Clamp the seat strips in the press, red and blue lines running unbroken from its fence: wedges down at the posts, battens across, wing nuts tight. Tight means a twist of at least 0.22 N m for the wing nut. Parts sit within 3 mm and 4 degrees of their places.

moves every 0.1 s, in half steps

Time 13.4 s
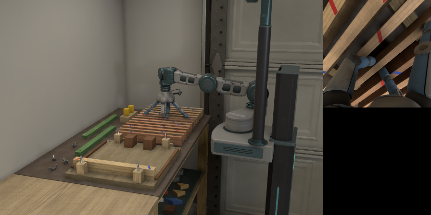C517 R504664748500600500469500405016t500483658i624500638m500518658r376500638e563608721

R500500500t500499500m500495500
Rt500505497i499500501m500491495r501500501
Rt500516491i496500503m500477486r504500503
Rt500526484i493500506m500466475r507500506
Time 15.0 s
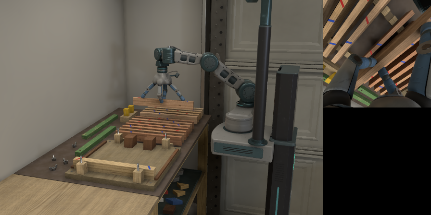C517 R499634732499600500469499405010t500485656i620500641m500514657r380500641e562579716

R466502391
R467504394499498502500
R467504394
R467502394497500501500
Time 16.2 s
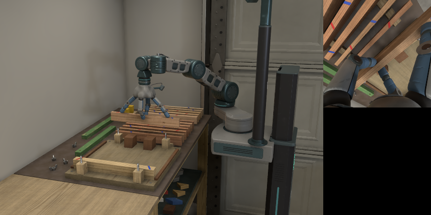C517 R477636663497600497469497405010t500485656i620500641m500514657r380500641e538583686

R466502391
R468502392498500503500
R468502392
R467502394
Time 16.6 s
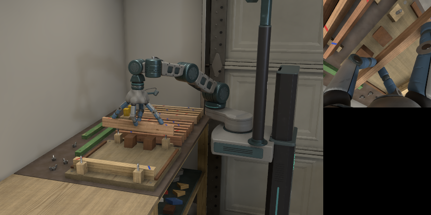C517 R469637641495600497469495405010t500485656i620500641m500514657r380500641e529584672

R465502393
R465502393498500503500
R466502391
R465500393498498503500
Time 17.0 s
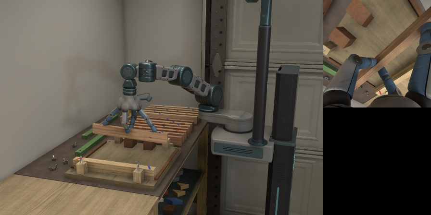C517 R462638618495600496469495405010t500485656i620500641m500514657r380500641e520585655

R464502394498498503500
R465506396
R469522405501500503500
R473540420503500502500
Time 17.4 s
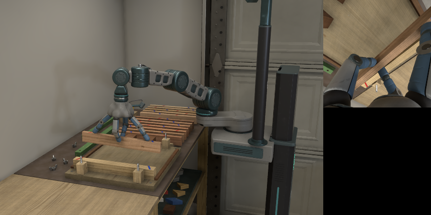C517 R455640596494600496470495405010t500485656i620500641m500514657r380500641e515588637

R481560450507500500500
R489568480508500498500e491538460
R495562497506500499500
R497546501
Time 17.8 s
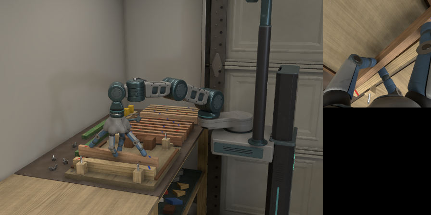C517 R453653589496600501469500405010t500485656i620500641m500514657r380500641e513595627

R502526501
R507512500
R506510499498500496500
R502516501497500491500
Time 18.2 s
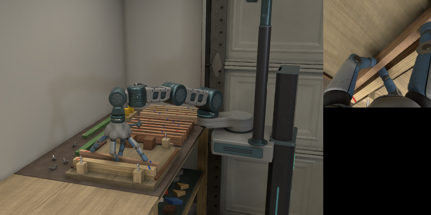C517 R454658589496600501470500405010t500485656i620500641m500514657r380500641e512600628

R497514501
R498506499
hold
hold
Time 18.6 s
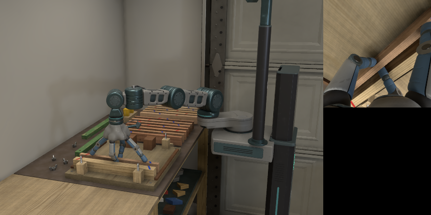C517 R453660589499600500469500405010t500485656i620500641m500514657r380500641e511603628

Rt500519489i495500504m500471480r505500504
Rt500507497i498500501m500489495r502500501
Rt500499500i499500500m500501500r501500500
Rt500497500i500500501m500503500r500500501
hold
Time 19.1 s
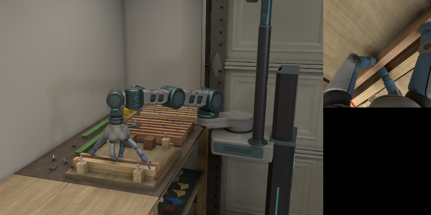C517 R453660589499600500469500405014t500482658i620500641m500514657r380500641e510603628

Rm500503500r500500501
Ri498500501r503500501
Rt500501499i495500503m500504501r506500504
R500498500i496500503r504500502
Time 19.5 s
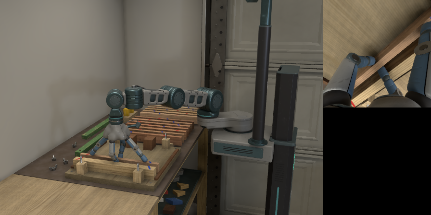C517 R453660589499600500469500405015t500480657i620500641m500515656r381500642e510603628

R500482500i500500499m500505502r499500498
R501460503r497500497
R503436517i502500498m500502501
R508428535i502500499r498500499
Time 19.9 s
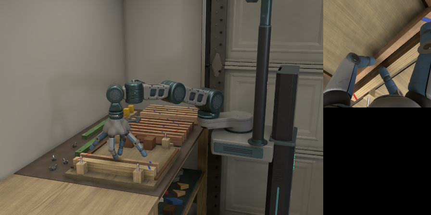C517 R454652590499600500470500405019t500481656i620500641m500519658r381500641e512595628

R516446565t500500501r497500498e513448551
R528474590t500499501i502500499r497500498e515474574
R533492603i503500498r497500498
R535496604m500501500r499500500
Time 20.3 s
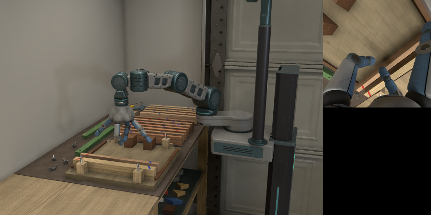C517 R458644607499600500469499405019t500481657i622500639m500519658r377500639e515588643

R536500603r499500499
R536500603
R535500604
R533500603
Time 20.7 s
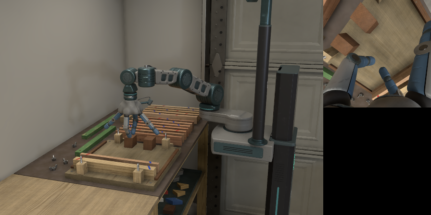C517 R465644628498600500470499405021t500480657i624500638m500520658r376500638e522588661

R533500603
R533500603
R533500603
R533502603501500496500e532496559
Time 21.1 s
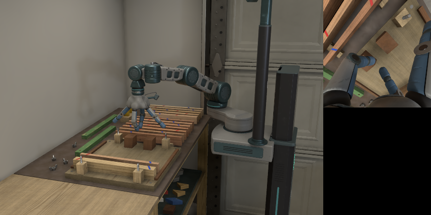C517 R472644650499600500470499405021t500480657i624500638m500520658r376500638e531588677

R533502603504500491500
R530504601507500486500t500497500m500503500
R530506601510500482500
R531508602510500482500
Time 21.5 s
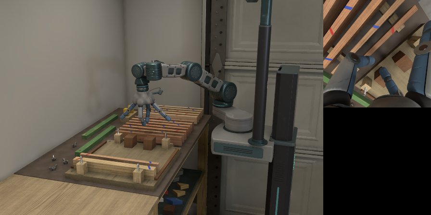C517 R479645671507600503470505405024t500478657i624500638m500522658r376500638e536584688

R531506602510502482500
R531506599510502482500
R525506580509500484500
R518504559506500487500
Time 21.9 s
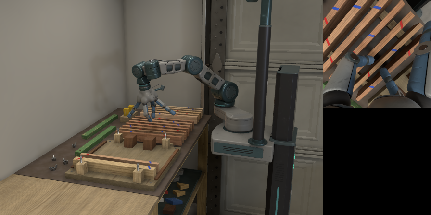C517 R486646690518598509470514406026t500477657i624500638m500523658r376500638e537578697

R510502531
hold
hold
hold
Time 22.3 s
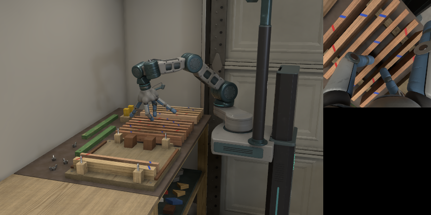C517 R487646696522597510471517406026t500477657i624500638m500523658r376500638e537576699

R499514502497500508500
R501528503493500517500
R503540502487500525500
R506548499485500529500
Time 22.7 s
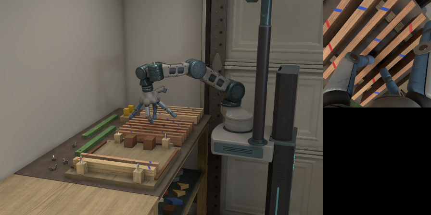C517 R487651696511599506470509405026t500477657i624500638m500523658r376500638e544587700

R504552498488500524500
R503548499494500513500
R498540499497498505500
R500530500499500502500t500505500m500495500
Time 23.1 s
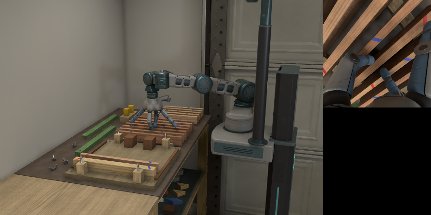C517 R487661696500600501469501405026t500477657i624500638m500523658r376500638e551604698

R501516498
R500506500t500505500m500495500
Rt500499500m500495500
Rt500504498m500493497
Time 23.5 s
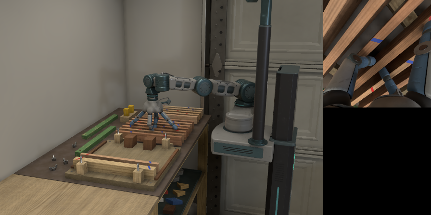C517 R487663695500600501469501405018t500481658i624500638m500518658r376500638e551607698

Rt500515492i497500503m500479488r503500503
Rt500525485i494500505m500467477r506500506
Rt500527483i493500506m500464473r507500506
R500494500i493500506r507500506
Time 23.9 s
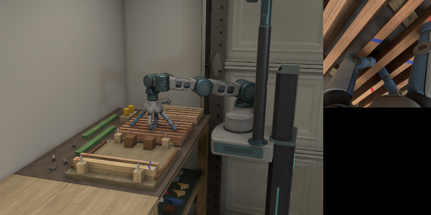C517 R487663695500600501469501405014t500483656i621500641m500516657r379500641e551607698

R500476500i493500505m500464472r507500506
R500454500i493500505
R500428500i493500505r508500506e494428505
R500408500
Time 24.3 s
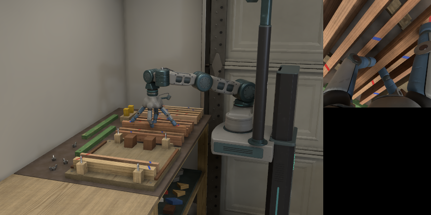C517 R487657696500600501469501405014t500483656i619500642m500516657r382500643e551598699

R496396492
R494398481500504500500
R489426460500532500500
R482458441500562500500
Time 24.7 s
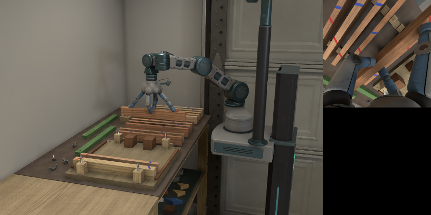C517 R486635692500600500460500408014t500483656i619500642m500516657r382500643e549579700

R475482424501578498500
R472492415501582498500e458492456
R471498409500584500500e463498455
R472496410499584502500e463500452
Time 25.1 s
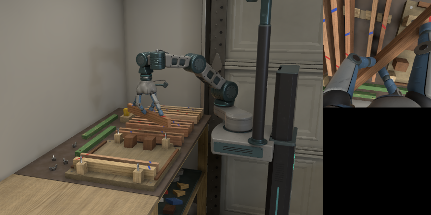C517 R480633674501600501416501446014t500483656i619500642m500516657r382500643e540576691

R471498409500584500500e461500448
R471496409500584500500
R471498409499584502500
R469500408501584503500e464506436
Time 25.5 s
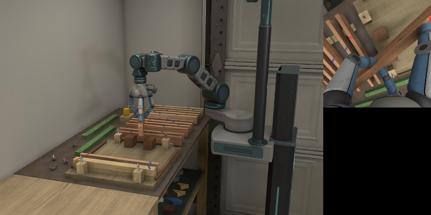C517 R475632658501600500400501498014t500483656i619500642m500516657r382500643e530576678

R471500409501584503500e470506438
R472498410498584503500e468504431
R471498409498584503500e468506427
R469500408498582503500e473508427
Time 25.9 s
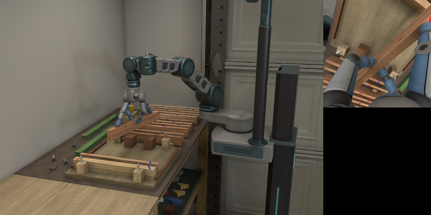C517 R468633636500600500423500563014t500483656i619500642m500516657r382500643e523576664

R472500410498582506500e477508421
R472500410498584506500e479510415
R470500406499584504500
R471502409499582504500
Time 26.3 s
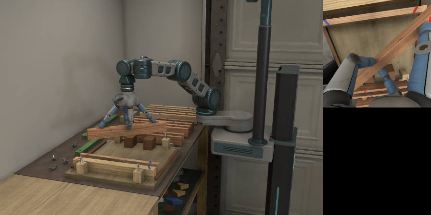C517 R461633618498600500474499597014t500483656i619500642m500516657r382500643e518577646

R474506414498582506500
R476516422498578506500
R481538443498556503500
R485562463499528502500
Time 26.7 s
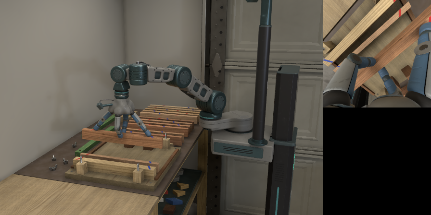C517 R457638601496600501527500596014t500483656i619500642m500516657r382500643e517582628

R489576485499510502500
R495578497e477584506
R501564498499498502500e486568512
R501544503e493548517
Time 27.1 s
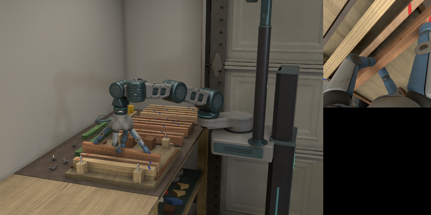C517 R455652599496600501532500595014t500483656i619500643m500516657r382500643e513598627

R506524499e499526509
R509512497e503512509
R507512497499500494500t500525485m500463471e498512506
R500516500497500491500e489512505
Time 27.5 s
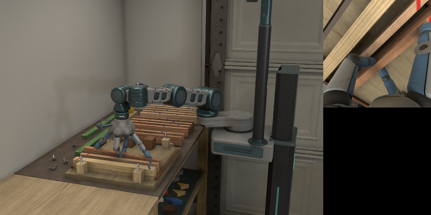C517 R457658599496600501531501595014t500483656i619500642m500516657r382500643e512602629

R497514501497500491500e488512506
hold
R499500502
hold
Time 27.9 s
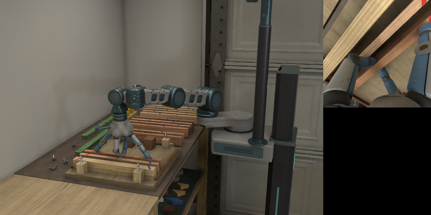C517 R456659599500600499531500595014t500483656i619500643m500516657r382500644e511603630

hold
R499500504
hold
R499500502500500500500
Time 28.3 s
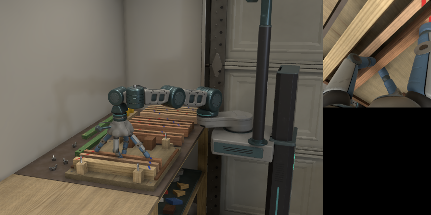C517 R456659599500600499531501595014t500483656i619500643m500516657r382500644e511603630

hold
Rt500519489i495500504m500470480r505500504
Rt500507497i498500501m500489495r502500501
Rt500499500i500500499m500501500r501500500
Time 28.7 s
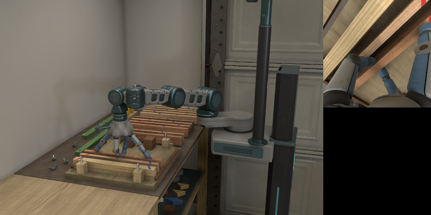C517 R456659599500600499531501595015t500483657i619500642m500517657r382500643e511603630

Rt500497500i499500500m500503500r501500500
R499502502i499500501r501500501
hold
R500498500r503500503
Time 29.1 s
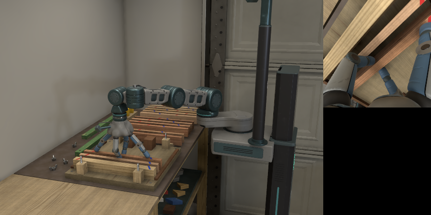C517 R456659599500600499531501595020t500480657i619500642m500519657r381500643e511603630

R501480503r502500502
R501456506r501500501
R506434519i501500500r499500499
R514430539i502500498m500502500r497500498
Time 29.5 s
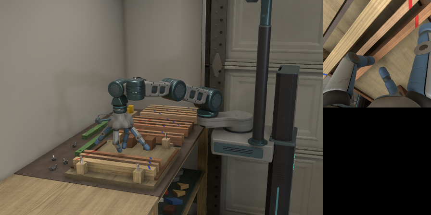C517 R457649602500600499531501595020t500480657i619500643m500519657r383500644e512595631

R521450571i504500497r495500496
R529476595t500499501i504500497r495500495e518478590
R533494606i503500497r496500496e525492608
R534498612m500501500r497500497e533496613
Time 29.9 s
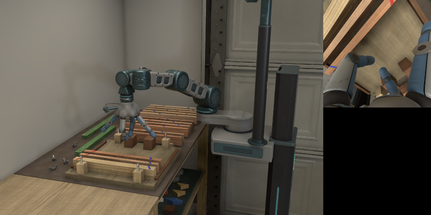C517 R463644621499600499531501595023t500479657i623500640m500521657r378500640e516589648

R538500607i502500498e541496606
R538500607e544496598
R535500607
R533498606
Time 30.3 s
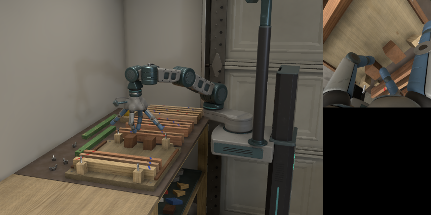C517 R470644644499600499531501595024t500479658i624500638m500522657r376500639e525589669

R533500606
R535500607t500501500m500499500e553498578
R536500610500500500500t500506498i499500501m500492497r501500501e555502572
R536500610498500503500t500501500i500500499m500499500r500500499e551508563
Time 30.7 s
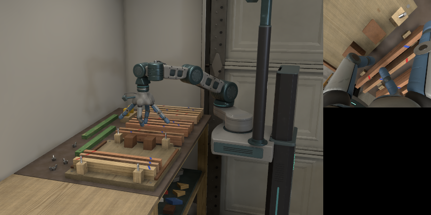C517 R478644666499600499531502595018t500482657i624500638m500518656r377500639e536589684

R533502606497500505500t500507497i498500501m500490496r501500501e555512558
R535506607498500503500t500498501i501500499m500502502r499500499e554514555
R536500610498500503500
R534504609499502504500m500505502
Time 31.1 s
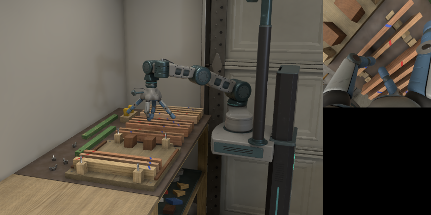C517 R485644689495600496530505595018t500481657i624500638m500518657r376500638e548592696

R532502608499502504500
R535502607498500503500
R534504609498500503500
R532502608498500503500
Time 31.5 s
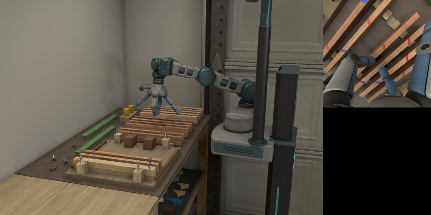C517 R492645711491599495530508595020t500480658i625500638m500520657r376500638e556595705

R533502606498500503500
R535502607497502505500
R535502607497502505500
R535502607499500504500
